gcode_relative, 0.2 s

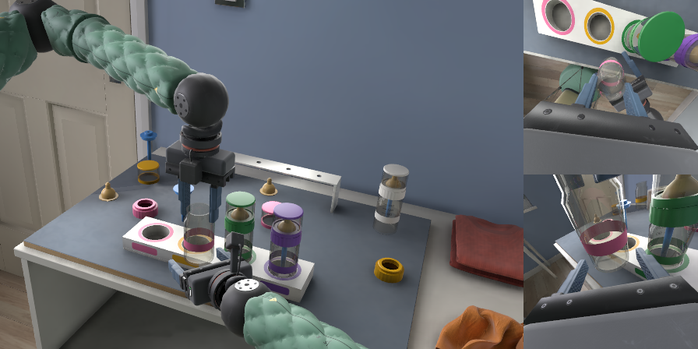R 573 -1 74, 27 94 -22, 96 -27 0, 86. L 575 -2 183, 0 0 -100, 41 -91 -1, 46. Base. Camera 63 -633 675, 65 61 -45, 71 -70 6

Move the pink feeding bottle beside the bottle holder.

T2 G91 G1 X-0.1 Y0.1 Z-31.8 A0.0 B0.0 C0.0 S41.2
